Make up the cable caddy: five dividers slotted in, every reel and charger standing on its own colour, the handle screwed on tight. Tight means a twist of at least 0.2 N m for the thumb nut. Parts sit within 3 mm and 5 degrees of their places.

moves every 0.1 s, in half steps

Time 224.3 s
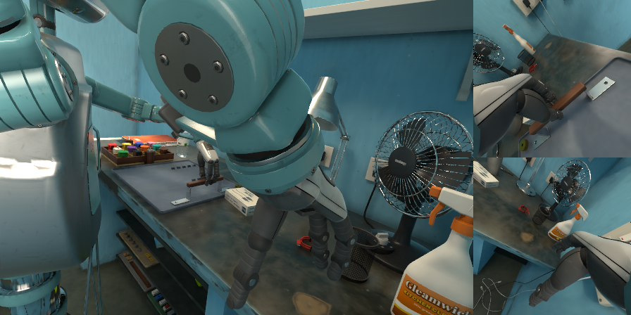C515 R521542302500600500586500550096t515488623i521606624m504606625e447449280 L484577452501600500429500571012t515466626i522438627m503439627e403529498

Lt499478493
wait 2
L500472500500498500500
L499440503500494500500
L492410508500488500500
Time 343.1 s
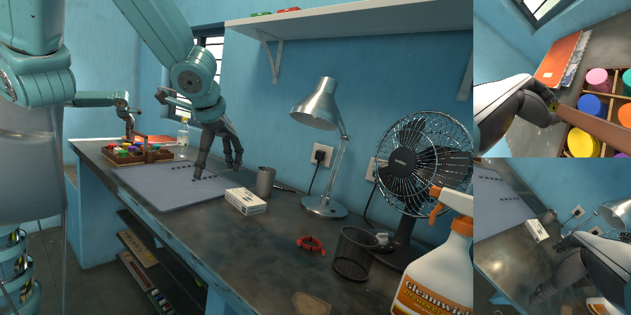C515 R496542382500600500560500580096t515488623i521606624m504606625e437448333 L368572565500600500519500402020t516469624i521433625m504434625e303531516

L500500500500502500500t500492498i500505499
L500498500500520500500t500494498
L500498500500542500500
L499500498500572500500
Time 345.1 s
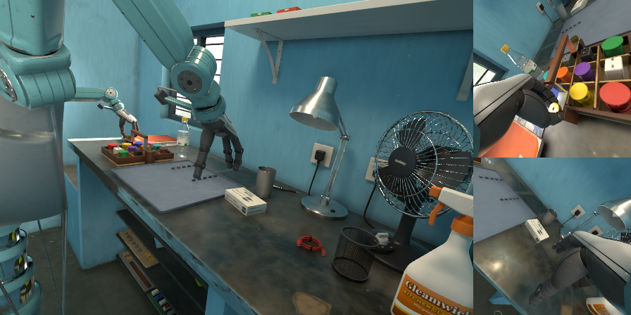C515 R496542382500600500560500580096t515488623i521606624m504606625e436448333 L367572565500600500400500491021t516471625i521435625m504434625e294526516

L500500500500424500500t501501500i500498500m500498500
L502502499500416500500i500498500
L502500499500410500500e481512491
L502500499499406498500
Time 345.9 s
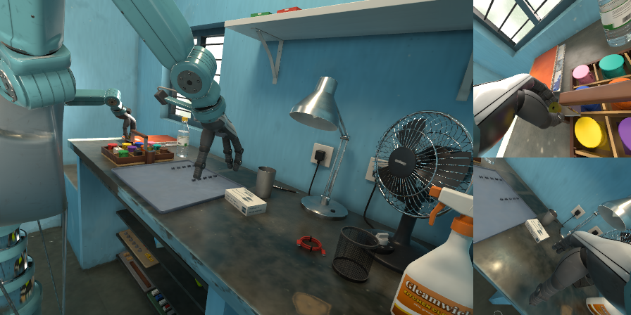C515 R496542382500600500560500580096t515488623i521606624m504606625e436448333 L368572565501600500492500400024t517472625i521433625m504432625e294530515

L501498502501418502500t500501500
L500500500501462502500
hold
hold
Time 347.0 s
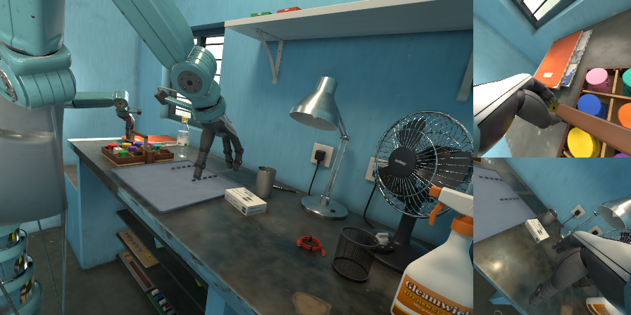C515 R496542382500600500560500580096t515488623i521606624m504606625e436448333 L368572565500600500519500402020t515469624i521434625m504435625e304532516

L500500500500516500500m500504499
L500500500500536500500t501490497
L499500498500566500500i500507498
L499500498500594500500
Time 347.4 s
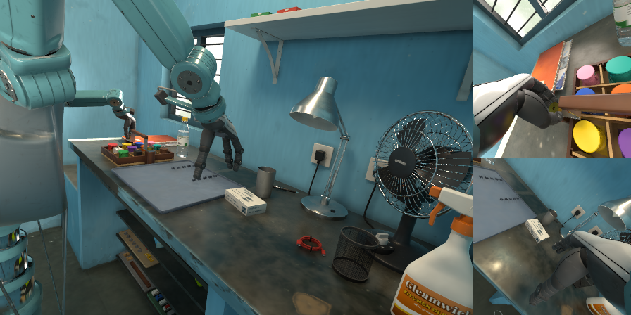C515 R496542382500600500560500580096t515488623i521606624m504606625e436448333 L368572565500600500484500401019t516469624i521435625m504435625e297531515

L499500498500608500500e431472491
L499500498500610500500
L499500498499604498500
L500500500499596498500e494486502
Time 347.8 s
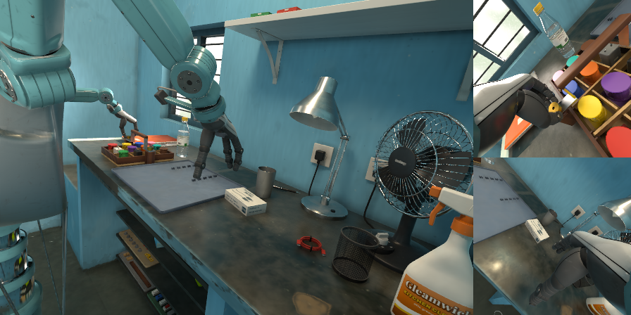C515 R496542382500600500560500580096t515488623i521606624m504606625e436448333 L367572565500600500419500441018t516468624i522435625m504435625e286527513

L500500500499592498500
L500500500500592500500
L500500500500594500500
L502500499500568500500
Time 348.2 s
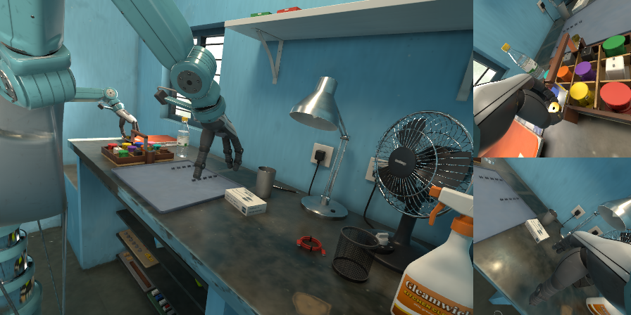C515 R496542382500600500560500580096t515488623i521606624m504606625e436448333 L367572565500600500400500502019t516469624i522435625m504435625e294526516

L501500497500532500500
hold
hold
L501500497500478500500t499491498i499504499
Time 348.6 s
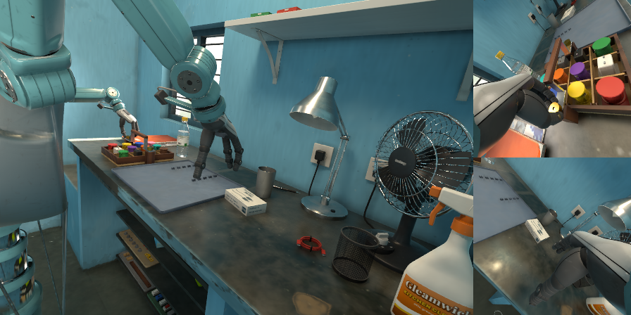C515 R496542382500600500560500580096t515488623i521606624m504606625e436448333 L367572565500600500400500508019t516469624i521436625m504436625e298526517

L501500497500456500500t500496499i500502499m500501499
L502500499500434500500t501500500i500499500m500499500
L502500499498418501500t501501500i500499500m500499500
L501500497500410500500t501501500i500498500m500499500
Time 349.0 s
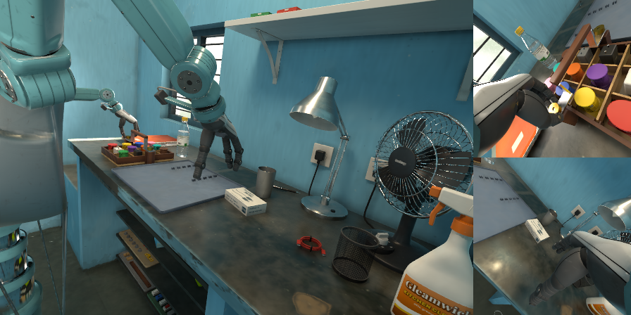C515 R496542382500600500560500580096t515488623i521606624m504606625e436448333 L368572565499600500409499458022t515471624i522434625m504434625e289526514

L502500499500406500500m500499500e485512491
L503500501499404498500
L501502502499396498500
L501500502500390500500i500501500
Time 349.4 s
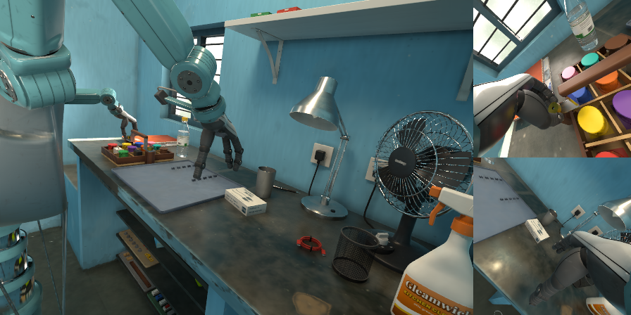C515 R496542382500600500560500580096t515488623i521606624m504606625e436448333 L368573565500600499460499408023t516471624i522433625m504433625e289529514

L501500502501386502500
L501498502501396502500i500502500
L500498500501436502500
L500500500501476502500
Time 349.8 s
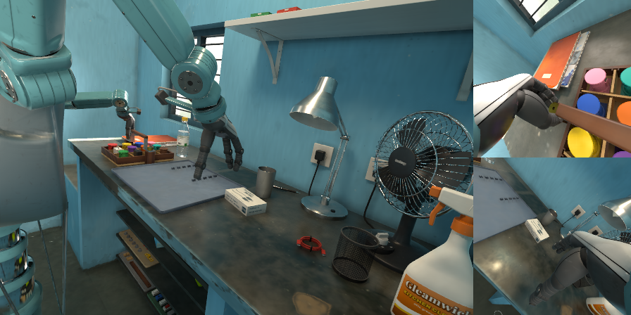C515 R496542382500600500560500580096t515488623i521606624m504606625e436448333 L368572565500600500518500402023t516471624i522434625m504433625e303533515

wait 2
Lt499498500i499499500m500504500
Lt499499500i499500500m500501500
Lt500496499i499503499m501502499
Lt500494498i500505499
L500500500500504500500m500502499
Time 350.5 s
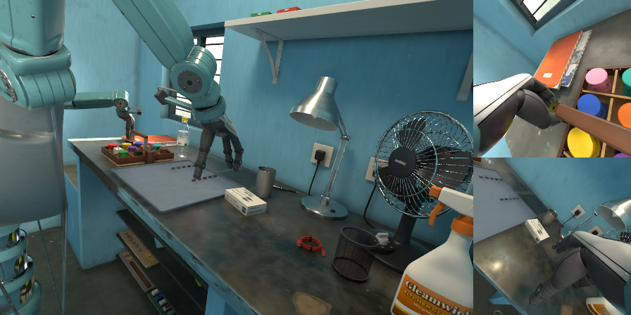C515 R496542382500600500560500580096t515488623i521606624m504606625e436448333 L368572565500600500518500402020t516470624i521434625m504434625e304533515

L499500498500522500500t500494499m500503499
L499500498500546500500
L499500498500578500500t500495499
L499500498498602501500t500494498i499505499
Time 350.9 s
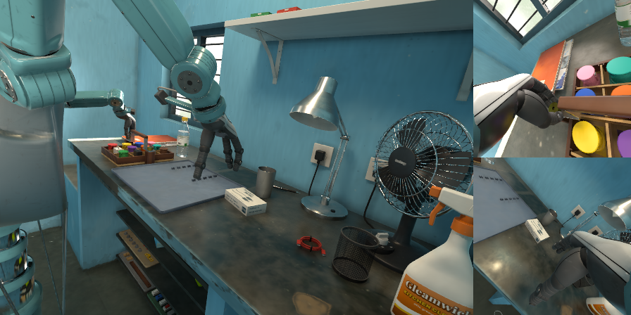C515 R496542382500600500560500580096t515488623i521606624m504606625e436448333 L368573565500600500486500401019t516469624i521435625m504434625e296532514

L497500499499610498500t500493498m500503499e435472491
L497500499499608498500t499492498i500506499m500504499
L496500502499600498500e478476501
L498500501499594498500t499492498i500507498m500505499
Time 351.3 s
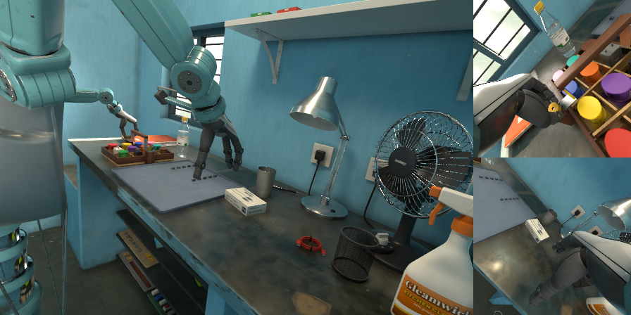C515 R496542382500600500560500580096t515488623i521606624m504606625e436448333 L368573565499600500420499439018t516468624i521436625m504434625e287527513

L498500501499592498500t499491498
L499500503500594500500
L499500503500586500500
L501500502499552498500
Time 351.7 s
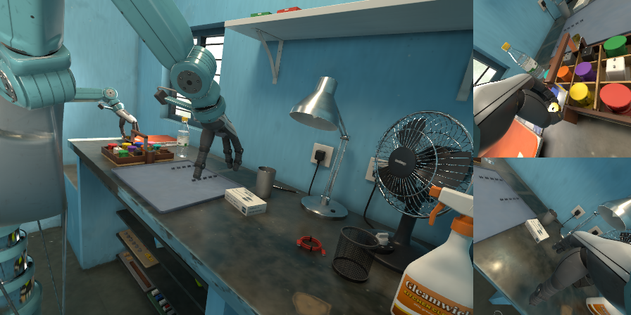C515 R496542382500600500560500580096t515488623i521606624m504606625e436449333 L367573565500600500400500501018t517469624i521436625m504435625e296527516

L501500502500520500500
hold
hold
L502500499500478500500t498493498i500503499m501502499
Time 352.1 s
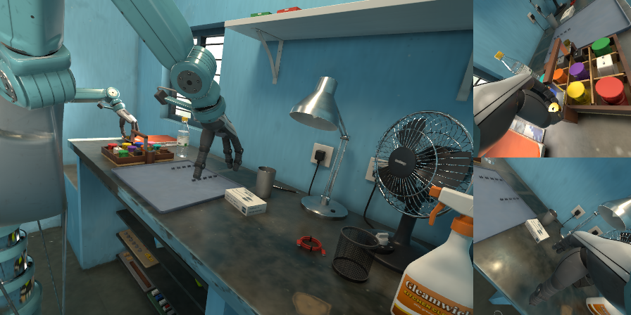C515 R496542382500600500560500580096t515488623i521606624m504606625e436449333 L367572565500600500400500509018t517469624i521437625m504436625e298527517

L502500499500454500500t500498500i500501500m500501500
L501500502500432500500t501500500i500499500m500499500
L501502502500418500500t501501500i500498500
L502502499500410500500t500502500i500498500m500498500
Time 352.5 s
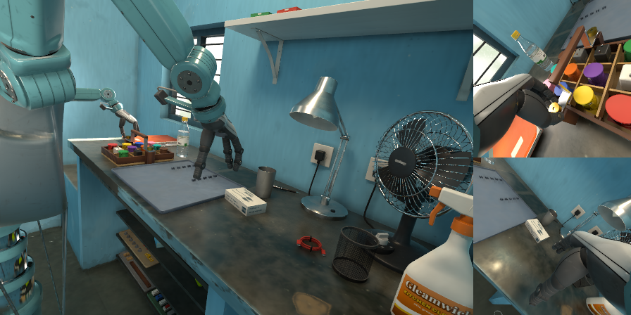C515 R496542381500600500560500580096t515488623i521606624m504606625e436449333 L367572565499600500406499465021t517471625i522435625m504434626e289527514

L502500499499408498500
L502500499499404498500
L503500501500396500500
L503500501502390499500
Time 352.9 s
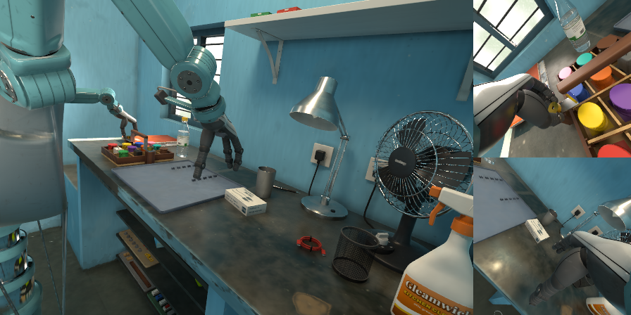C515 R496542382500600500560500580096t515488623i521606624m504606625e436449333 L368573565500600499451499413024t516472625i522433625m504432626e289528514

L502498504502386499500
L501498502500396500500
L500498500501436502500
L499500498501476502500t500501500
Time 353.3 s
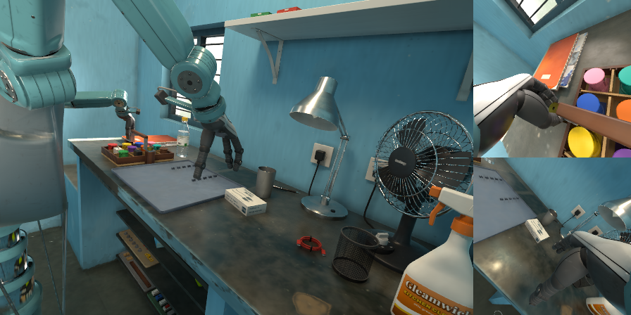C515 R496542382500600500560500580096t515488623i521606624m504606625e436448333 L368572565501600500517500401024t516472625i522434625m504432626e303532516

hold
hold
L502502499t499496500i499499501m500504500
Lt499497499i499500500m500502499
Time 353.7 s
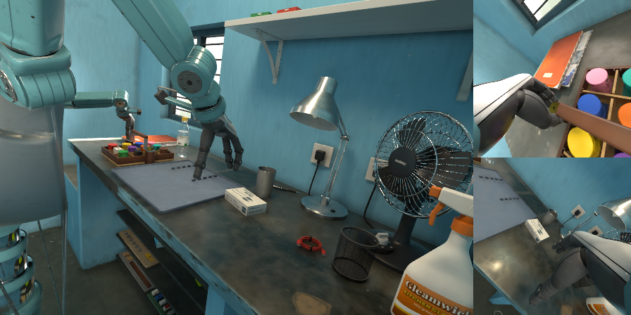C515 R496542382500600500560500580096t515488623i521606624m504606625e436449333 L368572565500600500519500402024t516472625i522433625m504433626e303533516

L501500502t499494498i499503499m500502499
Lt500492497i500506498m501503498
L500500500500504500500
L500500500500522500500t501492498
L500500500500548500500
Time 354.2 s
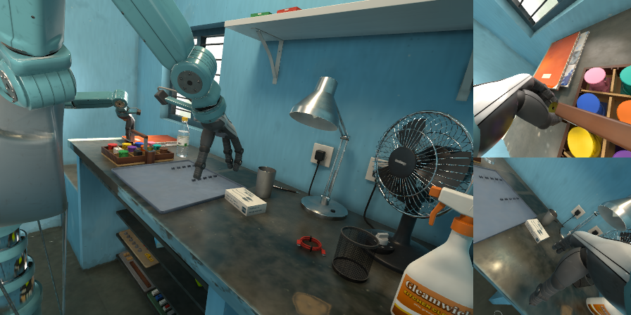C515 R496542382500600500560500580096t515488623i521606624m504606625e436449333 L368573565500600500512500401019t516469623i521435625m504434625e302532515

L499500498498578501500e434480494
L497500499498600501500t500492498
L497500499500610500500t500491498i500504499m500503499
L497500499499608498500e456474493
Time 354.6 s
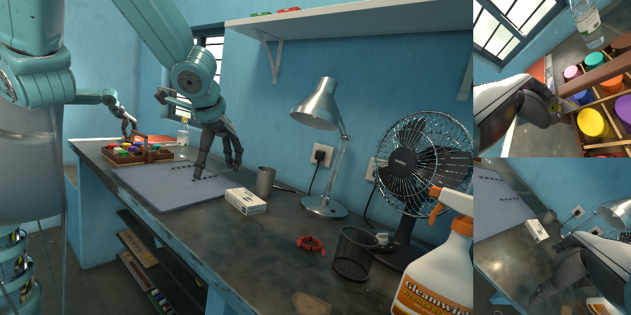C515 R496542382500600500560500580096t515488623i521606624m504606625e436449333 L368573565499600500448499414019t517468623i521435625m504434625e289528514

L498500501499602498500i500505499
L499500503499594498500t499492498m500504499
L499500503499592498500
L499500503499594498500
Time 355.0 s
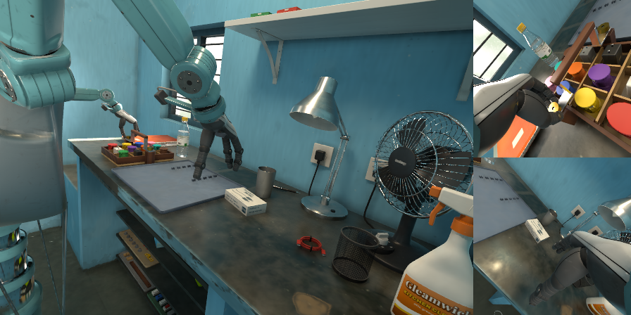C515 R496542381500600500560500580096t515488623i521606624m504606625e437448333 L367573565499600500405499469018t517469624i522435625m504435625e289526514

L501500502499586498500
L502500499500552500500
L502500499500520500500
hold
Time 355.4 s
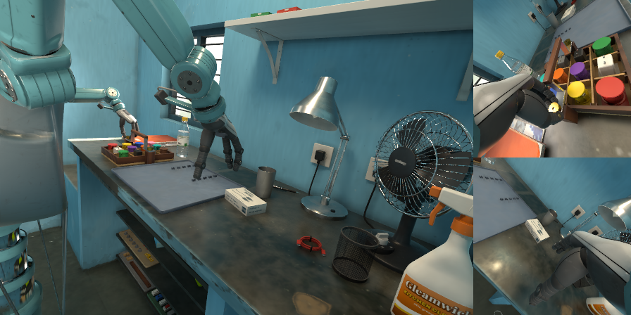C515 R496542382500600500560500580096t515488623i521606624m504606625e437448333 L367573565500600500400500509018t517469624i522436625m504435625e298527516

hold
L502500499500478500500t499493498i499503499m500502499
L502500499500454500500t500498500i500501500m500501500
L502500499500432500500t500501500i500499500m500499500e448490490
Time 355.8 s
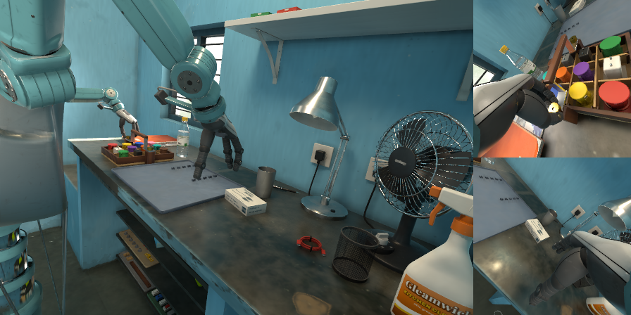C515 R496542382500600500560500580096t515488623i521606624m504606625e437448333 L367573565500600500400500493019t516470624i521436625m504435625e294527515

L503500501500418500500t501501500i500498500m500499500
L502502499500412500500m500499500e467500490
L502502499499408498500e487520490
L502500499499404498500
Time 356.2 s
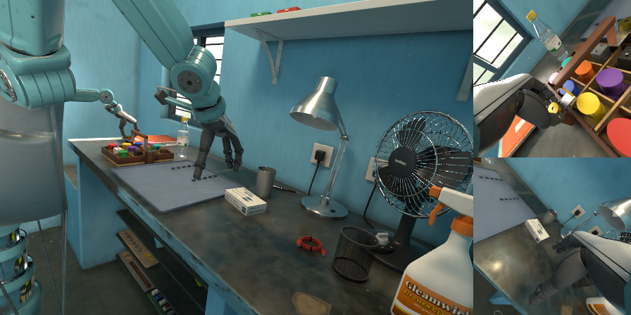C515 R496542382500600500560500580096t515488623i521606624m504606625e436448333 L368573565500600500423500436023t517471624i521434625m504434625e287527513

L503498501500396500500
L502498504500390500500
L502500504500386500500
L501500502501396502500i500501500
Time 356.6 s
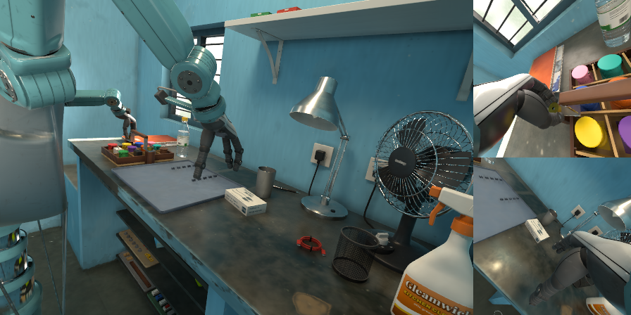C515 R496542382500600500560500580096t515488623i521606624m504606625e436448333 L368573565501600499490499401023t517471624i521433625m504433625e297532515

L500500500501434502500
Lt500501500i500501500
Lt500501500
Li500501500
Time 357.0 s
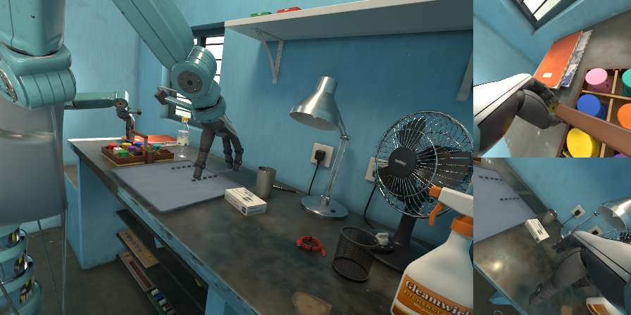C515 R496542382500600500560500580096t515488623i521606624m504606625e436448333 L368573565501600500519500402023t517472624i521434625m504433625e304534515

L500500500t498498500i500498500m500503500
Lt498496500m500504500
Lt499500500m500499500
Lt500497499i500503500m500500499
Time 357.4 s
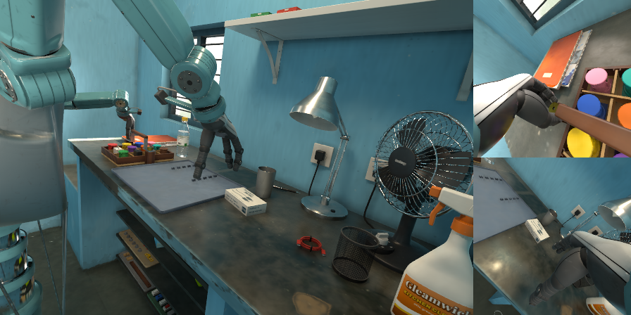C515 R496542382500600500560500580096t515488623i521606624m504606625e436448333 L368573565500600500519500402023t515471624i521432625m504434625e304533515

Lt500492498i499506499m500502499
Lt501490497i499507499m500504499
L500500500500504500500t500493498i500504499m500503499
L500500500500522500500
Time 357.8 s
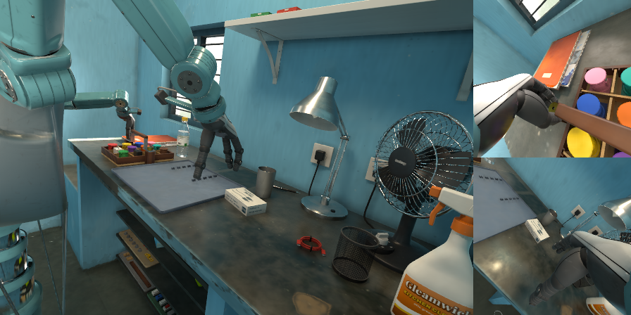C515 R496542382500600500560500580096t515488623i521606624m504606625e436448333 L368573565500600500516500401019t516469624i521435625m504434625e304533515

L500500500500548500500
L497500499500578500500t500494499
L497500499500600500500e424474491
L497500499500610500500t499492498i499504499m501503499
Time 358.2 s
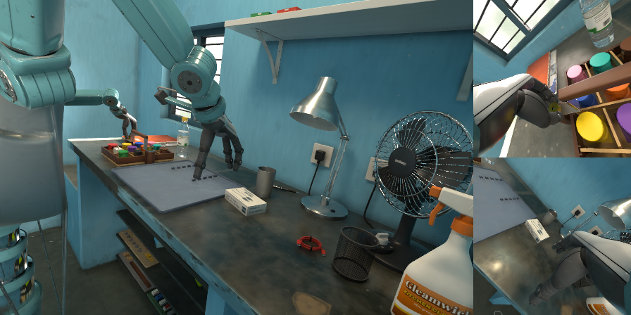C515 R496542382500600500560500580096t515488623i521606624m504606625e436448333 L368573565499600500457499410019t516469624i521435625m504435625e292531514

L497500499499608498500t499491497i499505499
L498500501499602498500e480478500
L499500503499594498500m500504499
L499500503499592498500i500506499
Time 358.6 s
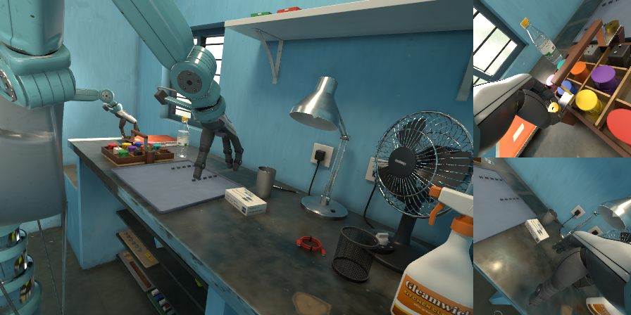C515 R496542381500600500560500580096t515488623i521606624m504606625e437448333 L367573565499600500408499461018t516469624i521436625m504435625e287526514

L499500503499594498500
L499500503499586498500
L501500502502554499500
L503500501500520500500
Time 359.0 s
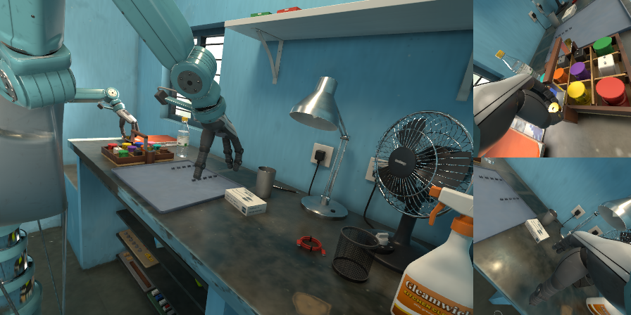C515 R496542382500600500560500580096t515488623i521606624m504606625e437448333 L367573565500600500400500509018t517469624i521436625m504435625e297527516

hold
hold
L503500501500478500500t498493498i500503499m500502500
L502500499500456500500t500498500i500501500m500501500
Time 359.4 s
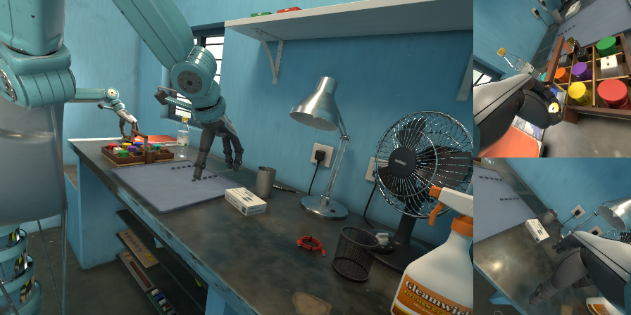C515 R496542382500600500560500580096t515488623i521606624m504606625e437448333 L367573565500600500400500499019t516470624i521437625m504435625e297527516

L502500499500434500500t501500500i500499500m500499500
L503500501500418500500t501501500i500498500m500499500
L502500499500410500500i500498500m500498500
L502500499500406500500
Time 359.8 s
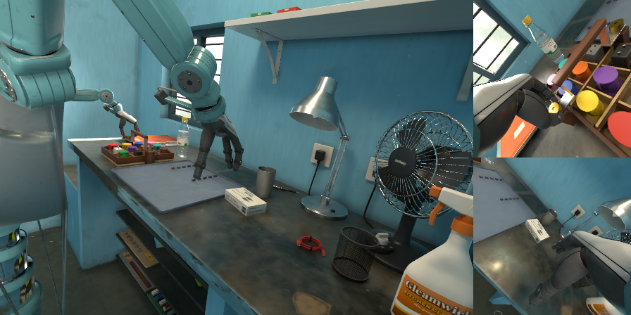C515 R496542382500600500560500580096t515488623i521606624m504606625e437448333 L368573565499600500418499443023t516472624i522434625m504433625e287526514

L502500499499404498500
L503500501501396497500
L503500503502390499500m500501500
L502500504500386500500
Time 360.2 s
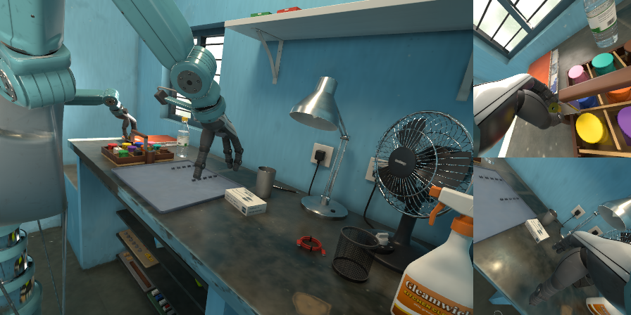C515 R496542382500600500560500580096t515488623i521606624m504606625e437448333 L368573565501600500480500402023t517471624i521433625m504433625e292529514

L501500502500396500500
L500498500501436502500
L500500500501476502500
hold
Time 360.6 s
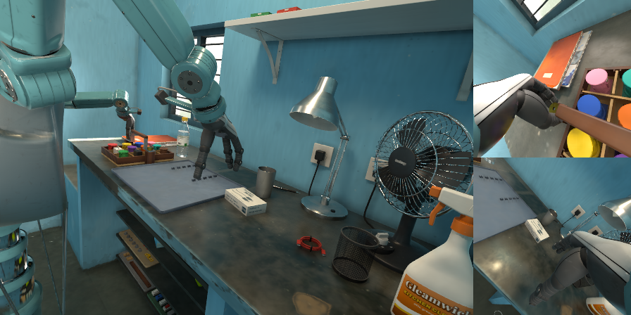C515 R496542382500600500560500580096t515488623i521606624m504606625e437448333 L368572565501600501519500402023t517471624i521434625m504433625e304533515

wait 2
Lt498501500
Lt498497500i500504500m500505500
hold
L502500499498514501500t499500500i499500500m500500499
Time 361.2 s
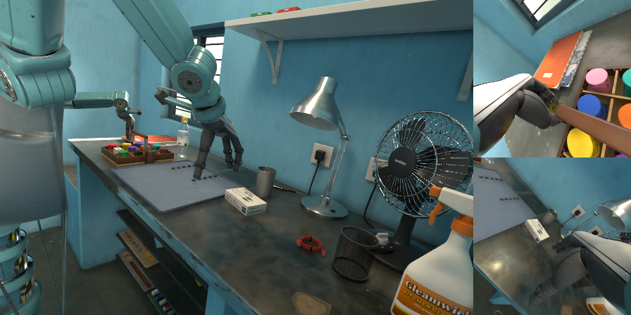C515 R496542382500600500560500580096t515488623i521606624m504606625e437448333 L368573565500600500519500402021t515471624i522435626m504435626e304533515

L501500497498534501500t500496499i499502499m500500499
L499500498500562500500t501491497i500505498m500502498
L497500499500590500500t501490497i500507498m500504499e427478492
L497500499500606500500m500505499
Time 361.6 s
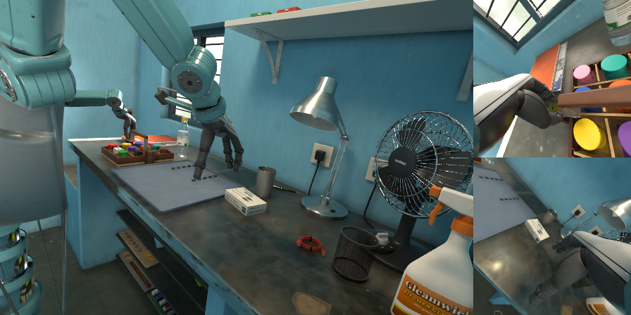C515 R496542382500600500560500580096t515488623i521606624m504606625e437448333 L368573565499600500476500403019t516469624i521436625m504435625e294530515

L497500499499610498500t500491498
L497500499499606498500e466474497
L498500501499598498500
L498498501499592498500
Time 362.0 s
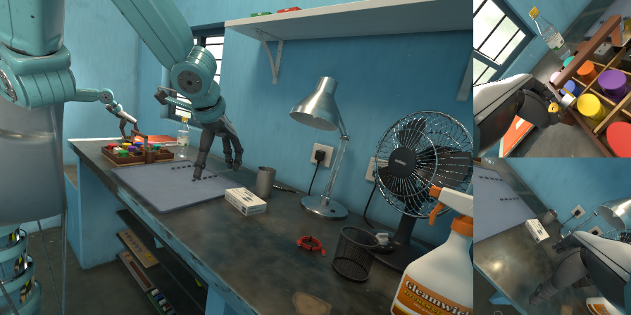C515 R496542382500600500560500580096t515488623i521606624m504606625e436449333 L368573565499600500416499446018t516469624i521436625m503436625e287526514

L498500501499592498500
L499500503500594500500
L501500502502572499500
L501500502501534497500
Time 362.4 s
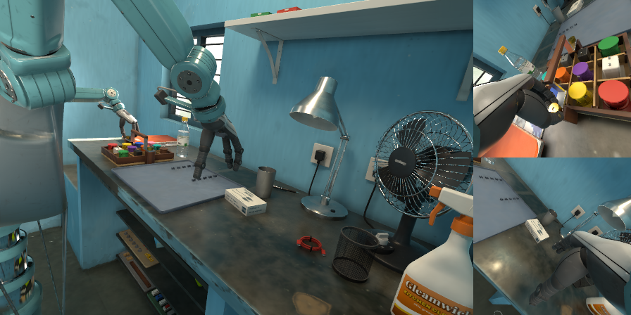C515 R496542382500600500560500580096t515488623i521606624m504606625e436448333 L367573565500600500400500505018t517470624i521436625m504436625e297526516

L500500500500508500500t498490497m501502499
hold
Lt497492498i500504499
L503500501500488500500t499496499i500502499m500501499
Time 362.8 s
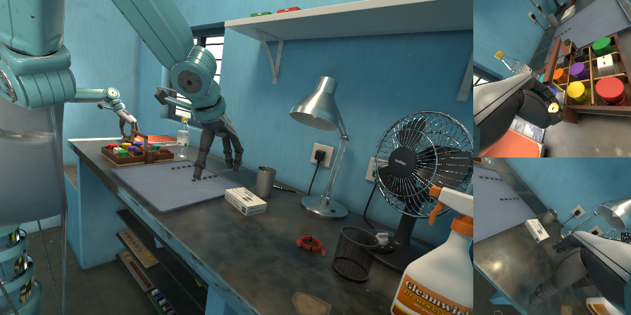C515 R496542382500600500560500580096t515488623i521606624m504606625e436448333 L367573565500600500400500509018t516469624i521436625m504436625e298526517

L503500501500468500500t501500500i500499500m499500500
L501500502500442500500t501501500m499499500
L500500500500422500500t501501500i500498500m500498500
L502500499500412500500i500498500
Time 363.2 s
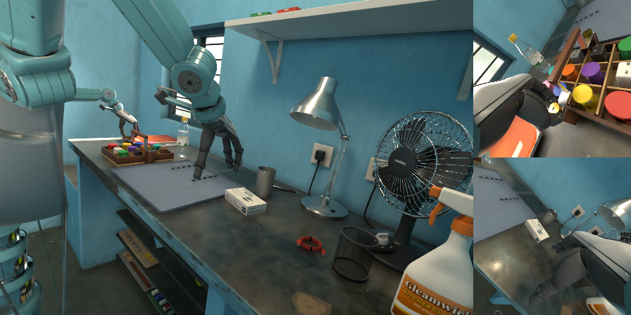C515 R496542382500600500560500580096t515488623i521606624m504606625e436448333 L368573565499600500404499471022t516472624i521435625m503434625e290526515

L502500499500408500500e478508490
L502500499499406498500
L503500501500400500500t500501500i500501500m500499500
L503500501500392500500
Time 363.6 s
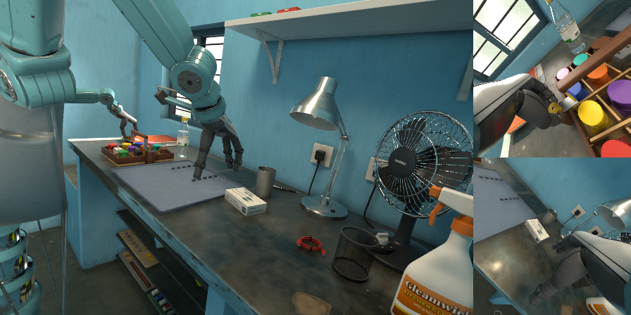C515 R496542382500600500560500580096t515488623i521606624m504606625e436448333 L368573565500600499444499417024t516472624i521434625m504433625e289528514

L503500501502388499500
L501500502503388501500
L501498502501418502500
L500500500501462502500
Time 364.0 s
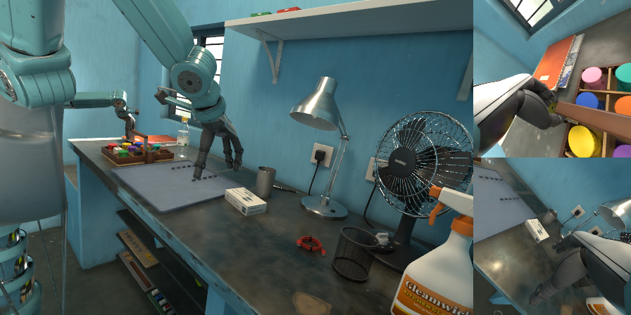C515 R496542382500600500560500580096t515488623i521606624m504606625e436448333 L369573565501600500514500401025t516473624i521434625m504432625e303533515

Li499500500
hold
Lt499499500i500498500
L500500500t499495500m500504500
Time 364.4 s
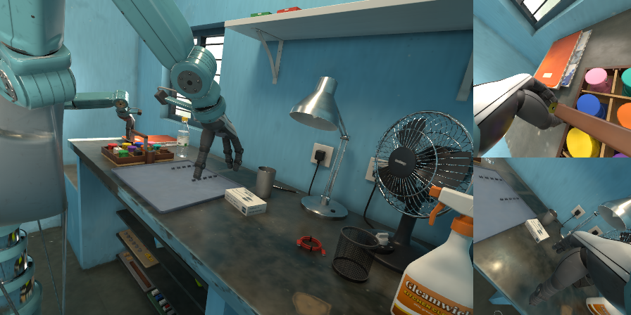C515 R496542382500600500560500580096t515488623i521606624m504606625e436448333 L368573565500600501519501402025t516472624i521433625m504432625e304533515

hold
L498500501t499500500m500499500
Lt500497499i500502500m500500499
Lt500493498i500505499m500502499
L500500500t500494498i500504499m500502499
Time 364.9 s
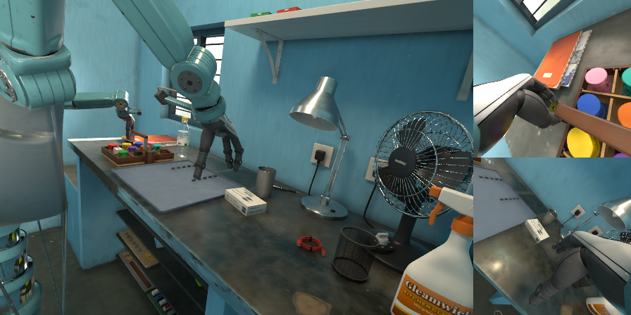C515 R496542382500600500560500580096t515488623i521606624m504606625e436448333 L368573565500600500518500402020t516469624i521434625m504434625e304533515

L500500500500514500500t500497499i500501500m500501500
L500500500500536500500t500496499i500502500
L497500499499566498500t500495499
L497500499497594499500t500494498i499503499m500502499
